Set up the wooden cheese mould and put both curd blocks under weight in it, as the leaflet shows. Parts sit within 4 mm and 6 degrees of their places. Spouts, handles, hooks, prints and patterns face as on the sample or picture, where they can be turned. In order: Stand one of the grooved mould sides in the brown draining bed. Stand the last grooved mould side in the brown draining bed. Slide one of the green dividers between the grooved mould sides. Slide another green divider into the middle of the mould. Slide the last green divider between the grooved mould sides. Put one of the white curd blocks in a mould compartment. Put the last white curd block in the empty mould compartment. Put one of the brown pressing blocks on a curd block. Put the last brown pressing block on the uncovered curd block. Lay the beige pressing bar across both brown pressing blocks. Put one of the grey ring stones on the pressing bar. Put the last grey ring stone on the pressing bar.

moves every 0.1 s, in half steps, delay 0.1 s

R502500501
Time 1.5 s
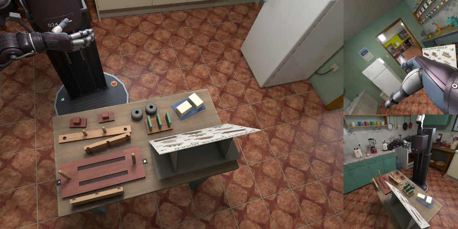C562 R441639397549511587587495452081t513490603i518589604m503590605r489590602l476588586e342669358

hold
Ri501500500r500491501l500498501
Rm501500500r500464495l502480506
Ri502500500m502500500r502447473l505455497
Rr502457456l506449473
Rl503469461
Rl502490471
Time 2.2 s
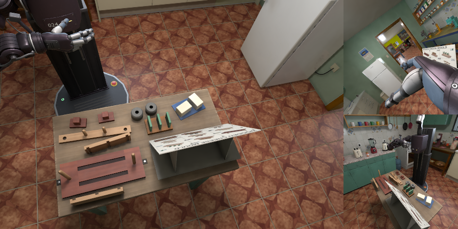C562 R441639397549511587587495452081t513490603i519589604m505590605r490542587l479553589e342669358

Rr500500495
Rr500501496l501500495
hold
R504500501496502499500
R508500496489504494500r500500499l500500499
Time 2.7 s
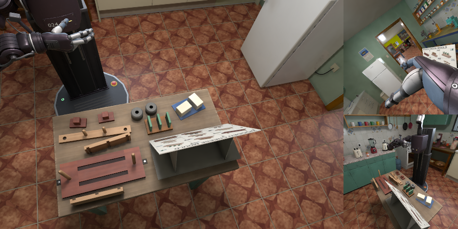C562 R441639397549511587587495452081t513489603i520589604m505590605r491534557l482533551e342669358

R513502490483506489500
R517504485475510486500
R520504480468512483500e502494497
R522504474460514479500e502492497
R526504470451516478500e504492495
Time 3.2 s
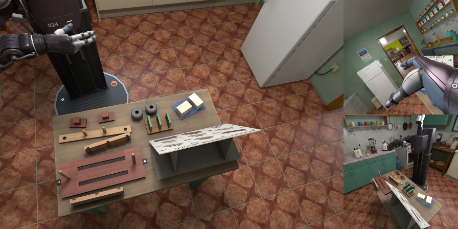C562 R444640393555520581583479449081t513489603i520589604m505590605r491533556l482533550e343669358

R528504466442520473500e505496496
R531504463434520472500e506494495
R531504460426522468500e508496496
R532502459419522468500e509494495
R531502460410522469500e509494495
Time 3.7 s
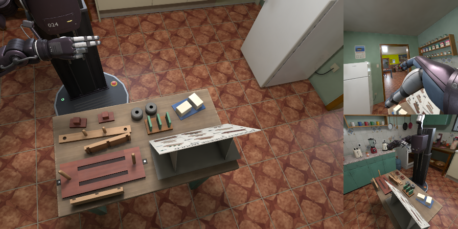C562 R451641384573540556566438458081t513489603i520589604m505590605r491533556l482533550e345668357

R531500460403524468500e512492494
R528500466396522468500
R526502470388522469500
R527504475382520470500
R526506480376520470500
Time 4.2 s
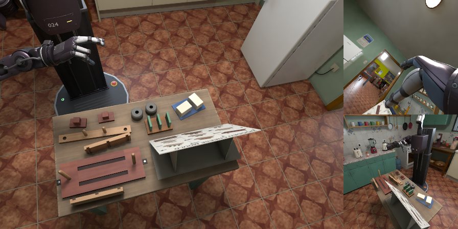C562 R458642373591542504541410515081t513489603i520589604m505590605r491533556l482533550e348666355

R524510488370516473500
R522516497366514475500
R522522504361510477500
R521532509360506478500e513486493
R520542513356502480500e515488494
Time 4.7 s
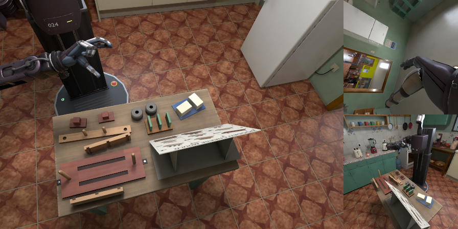C562 R464644369594499466531462587081t513489603i520589604m505590605r491533556l482533550e351664354

R517554513357498483500e512488494
R517564513354492486500e513482493
R513576510356488490500e512486494
R510586503358484494500
R505592494363480498500
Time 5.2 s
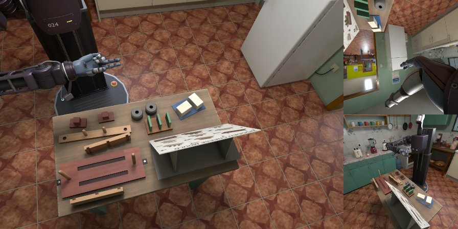C562 R468656372591458499530565570081t513489603i520589604m505590605r491533556l482533550e355661352

R501596486365476502500e512484494
R497598475371472507500e511488496
R492598464376470510500e511488496
R487592452381470514500e511484496
R483584444388470517500e511484496
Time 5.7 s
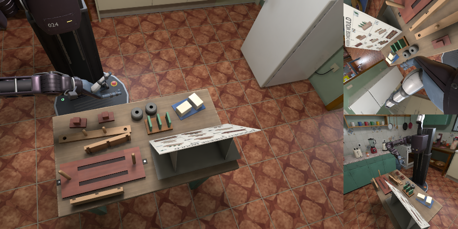C562 R467680369585491553524595478081t513489603i520589604m505590605r491533556l482533550e358658351

R480574437395470522500e508486496
R478564433403472524500
R480554431412474523500
R478542433419476523500
R479532436429480523500
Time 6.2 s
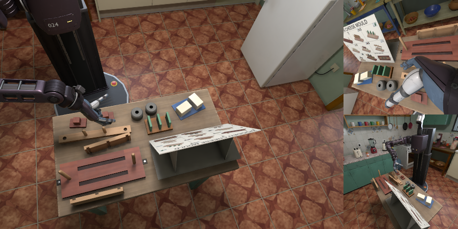C562 R462700354566553553526551418081t513489603i520589604m505590605r491533556l482533550e360655350

R480524441437482522500
R483516449447484520500e503498500
R486510456457488517500e503500500
R488506466465490513500e503500500
R491504475474494510500e503498500
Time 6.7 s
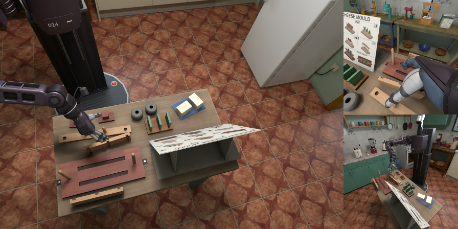C562 R456707339548584527534511407081t513489603i520589604m505590605r491533556l482533550e361653350

R497500485482496507500e503498500
R499500494492498504500e500500500
hold
hold
hold
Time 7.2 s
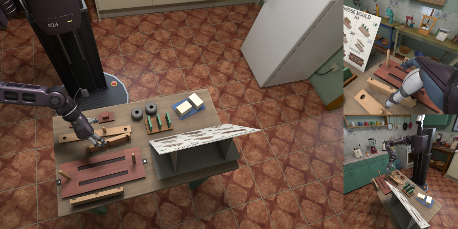C562 R455708334542589517537500407081t513489603i520589604m505590605r491533556l482533550e361653350

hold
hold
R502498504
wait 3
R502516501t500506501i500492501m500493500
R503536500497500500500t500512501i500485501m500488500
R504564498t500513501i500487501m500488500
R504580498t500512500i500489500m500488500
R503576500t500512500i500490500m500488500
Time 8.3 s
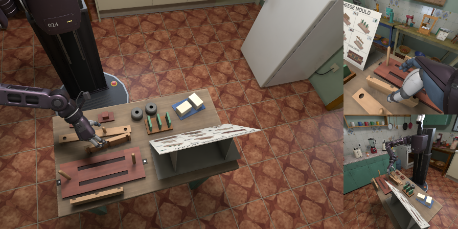C562 R455714334542589517537500407065t513500605i520576606m505579605r491533556l482533550e363657350

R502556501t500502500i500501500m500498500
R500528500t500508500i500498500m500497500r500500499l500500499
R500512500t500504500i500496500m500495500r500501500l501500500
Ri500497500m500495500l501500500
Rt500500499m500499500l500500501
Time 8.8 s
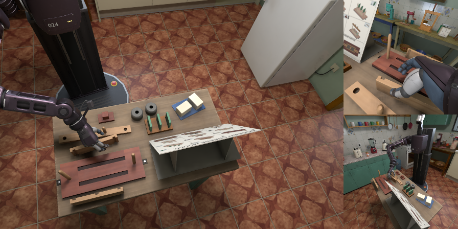C562 R455726334542589517537500407047t513510605i520570606m505570605r491533555l482533550e364665352

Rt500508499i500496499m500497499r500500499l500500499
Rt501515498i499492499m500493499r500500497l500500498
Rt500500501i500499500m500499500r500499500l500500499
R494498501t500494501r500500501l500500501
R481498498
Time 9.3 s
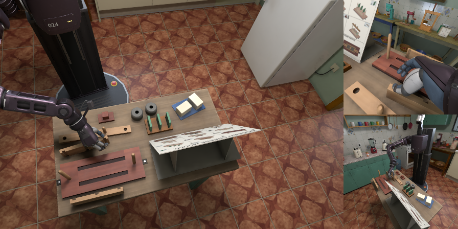C562 R456726334542589516537500407028t513522604i519562605m505562605r492534554l482533549e364665352

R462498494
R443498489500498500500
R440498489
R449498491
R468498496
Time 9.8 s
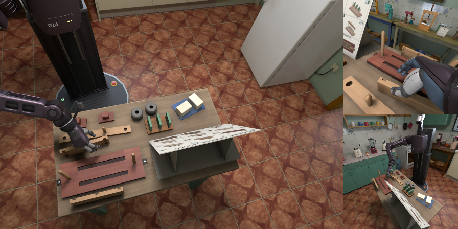C562 R446726331542589517538499407039t513513605i520565606m505565605r492534555l482533550e355663353

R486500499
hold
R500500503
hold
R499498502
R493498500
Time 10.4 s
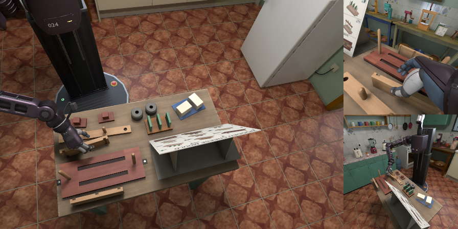C562 R442726331542589517538500408039t513513605i520565606m505565605r492534555l482533550e352662353

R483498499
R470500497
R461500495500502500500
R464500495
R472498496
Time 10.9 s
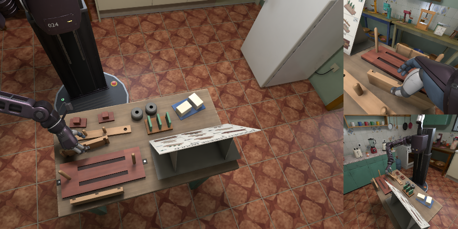C562 R437726330542589517538500407039t513513605i520565606m505565605r492534555l482533550e347662354

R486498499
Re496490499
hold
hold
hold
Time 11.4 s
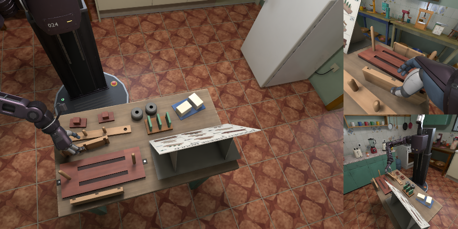C562 R432726329542589517537500407039t513513605i520565606m505565605r492534555l482533550e344660355

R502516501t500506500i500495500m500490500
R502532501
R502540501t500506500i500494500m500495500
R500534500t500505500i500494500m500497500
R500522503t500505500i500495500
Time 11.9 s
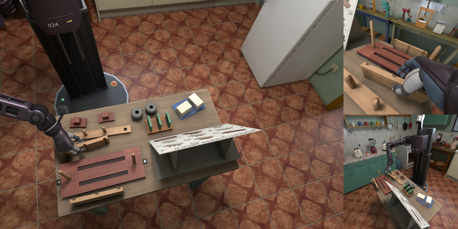C562 R433730329542589517537500407027t513519605i520560606m505557605r492534555l482533550e345663355

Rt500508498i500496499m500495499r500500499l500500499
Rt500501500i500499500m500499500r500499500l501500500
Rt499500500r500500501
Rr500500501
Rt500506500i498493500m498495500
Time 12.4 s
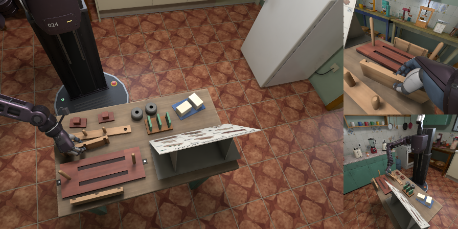C562 R433733329542589517537500407018t513524604i520555605m505554605r492534555l483533550e346665356

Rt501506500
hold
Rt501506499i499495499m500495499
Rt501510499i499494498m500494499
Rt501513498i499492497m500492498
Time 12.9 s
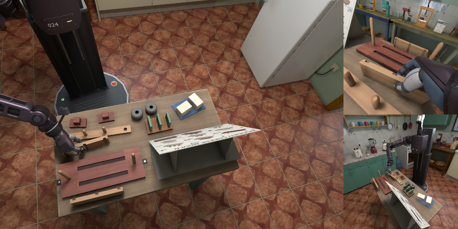C562 R433733329542589517537500407012t513526605i518551606m503550606r492534556l483533550e346665356

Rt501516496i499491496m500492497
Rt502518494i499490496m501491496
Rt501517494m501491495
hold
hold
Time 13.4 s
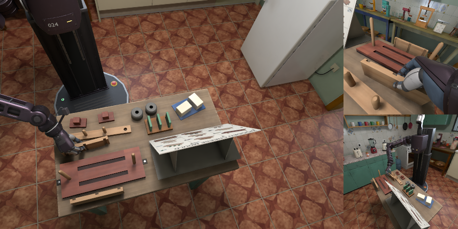C562 R433733329542589517537500407010t513526606i517550605m503549606r492534556l483533550e346665356

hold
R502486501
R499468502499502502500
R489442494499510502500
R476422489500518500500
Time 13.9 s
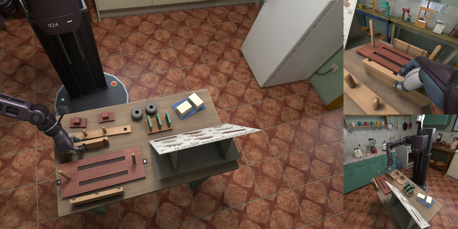C562 R432730329542589516536500407010t513526606i517550605m503549605r492534556l483533550e345664355

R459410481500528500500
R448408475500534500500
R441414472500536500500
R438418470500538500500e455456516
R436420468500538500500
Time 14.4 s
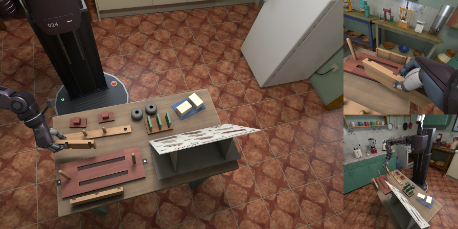C562 R421709323545589505512500401010t513526606i517550605m503549605r492534556l483533550e335654357

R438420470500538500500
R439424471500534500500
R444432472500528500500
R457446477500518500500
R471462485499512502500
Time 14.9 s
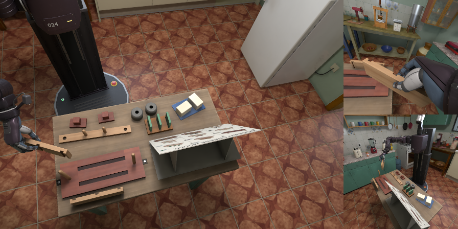C562 R406692315545589493484500401010t513526606i517550605m503549605r492534556l483533550e326646362

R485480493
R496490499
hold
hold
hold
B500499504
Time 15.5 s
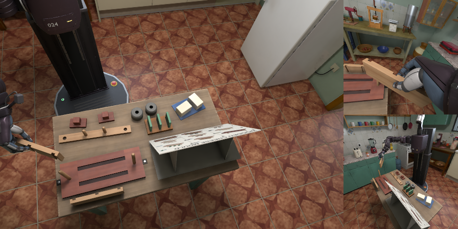C562 R403688313544589491480499402010t513526606i517550605m503549605r492534556l483533550e324644363

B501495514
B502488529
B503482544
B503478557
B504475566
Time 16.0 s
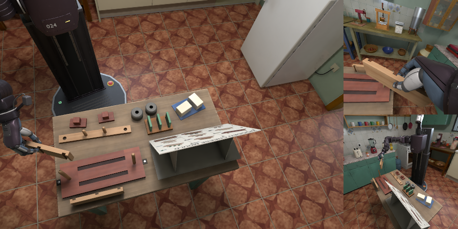C562 R413688311544589495490499401010t513526606i517550605m503549605r492534556l483533550e328644355

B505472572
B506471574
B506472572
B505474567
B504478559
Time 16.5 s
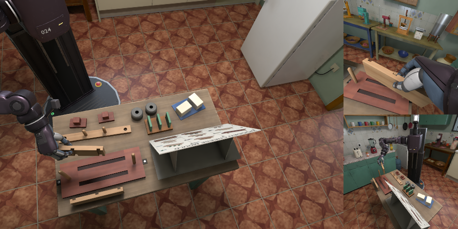C562 R439688311544589507516500401010t513526606i517550605m503549605r492534556l483533550e346644332

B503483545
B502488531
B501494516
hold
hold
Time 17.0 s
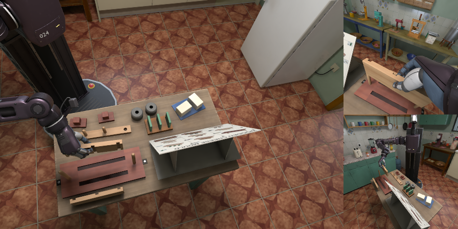C562 R452688313543589512528500404010t513526606i517550605m503549605r492534556l483533550e359644320

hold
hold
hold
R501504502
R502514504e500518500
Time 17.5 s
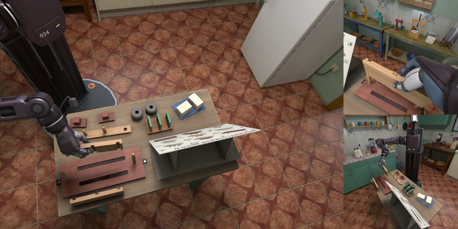C562 R452688313543589512528499404010t513526606i517550605m503549605r492534556l483533550e359644321

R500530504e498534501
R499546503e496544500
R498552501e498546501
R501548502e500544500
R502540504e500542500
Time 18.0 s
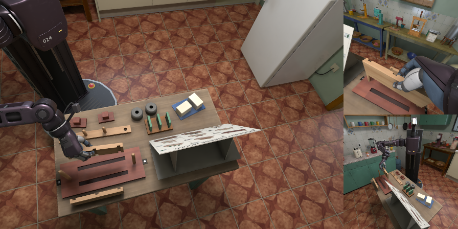C562 R452698313543590512528500404010t513526606i517550605m503549605r492534556l483533550e359651321

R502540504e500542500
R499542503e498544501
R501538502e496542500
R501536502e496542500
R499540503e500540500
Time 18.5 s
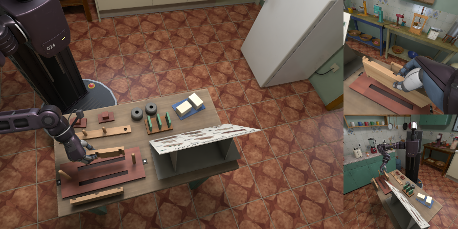C562 R452708313543589512528499404010t513526606i517550605m503549605r492534556l483533550e359662320

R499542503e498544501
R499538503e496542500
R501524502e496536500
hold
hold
